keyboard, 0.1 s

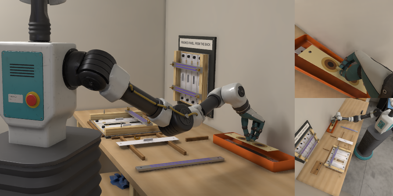R 424 438 1510, 0 100 0, 92 0 40, 2, tips 15 39 124, 24 55 126, 6 56 125, -10 43 56, -22 42 51. Base. Camera 509, 0 18 98, 100 -1 0

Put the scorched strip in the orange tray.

> d1 x2
